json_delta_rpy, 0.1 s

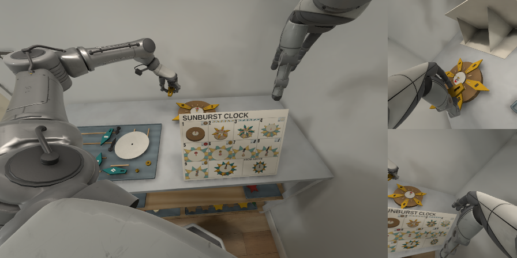R 449 2 1325, 0 0 -100, 100 0 0, 104, tips 9 -10 133, 25 112 135, 7 113 135, -11 113 131. L 658 436 1025, 10 4 -99, -35 94 1, 14, tips 16 -30 122, 18 -71 124, 7 -48 70, -11 -46 62. Base. Head 26 49. Camera 125 37 1479, 59 29 -76, 44 -90 0

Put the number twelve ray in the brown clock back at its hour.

{"right": {"position": {"x": 0.3, "y": 0.0, "z": -0.1}}, "left": {"position": {"x": 20.7, "y": -13.7, "z": -2.2}, "rotation": {"roll": 0.4, "pitch": -0.7, "yaw": 0.5}, "grip": 0.00}}
